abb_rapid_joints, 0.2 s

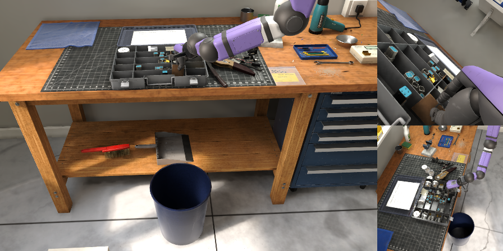R joints 7 0 73 56 -29 18, 361 -255 964, 9 -26 -96, 28 -92 28, 0, tips 16 39 122, 18 52 120, 7 33 76, -8 29 68, -17 30 59. Torso joints 577. Camera 376 884 1594, -4 -77 -64, -100 5 0
MoveAbsJ [6.9,0.0,73.4,56.3,-28.8,17.9], vmax, fine, tool0;
g_MoveTo 0.0;
Set_thumb [15.9,39.0,121.7];
Set_index [17.8,52.5,120.1];
Set_middle [6.9,32.6,76.4];
Set_ring [-7.9,28.7,68.2];
Set_little [-16.5,29.9,59.2];
Set_torso [577.4];

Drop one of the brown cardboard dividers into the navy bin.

MoveAbsJ [6.3,-1.1,79.1,59.2,-31.4,13.4], vmax, fine, tool0;
Set_thumb [15.9,50.5,117.6];
Set_index [18.4,45.4,117.7];
Set_middle [6.9,31.6,72.4];
Set_ring [-7.9,28.7,64.2];
Set_little [-16.3,30.5,59.1];
